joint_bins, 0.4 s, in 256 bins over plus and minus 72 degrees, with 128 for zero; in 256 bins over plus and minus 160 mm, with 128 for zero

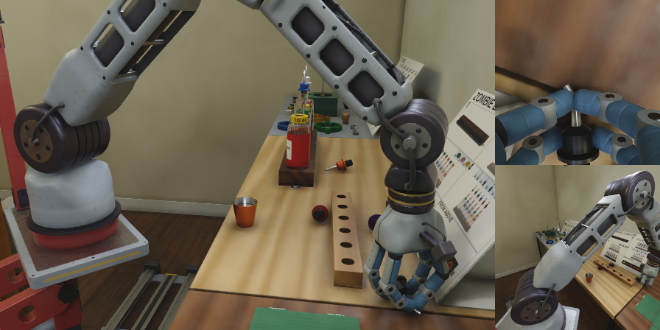R joints 59 41 93 5 43 141, 644 -522 17, 8 -1 -100, -92 39 -8, 0, tips 18 -9 143, 18 4 141, -18 17 146, -18 -18 146. Torso joints 328. Base. Camera 148 -830 400, 54 78 -31, 82 -57 -1

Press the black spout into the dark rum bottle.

120 115 132 118 133 110 0 128 128 128 128 128 128 128 128 128 128 128 128 128 128 128 128
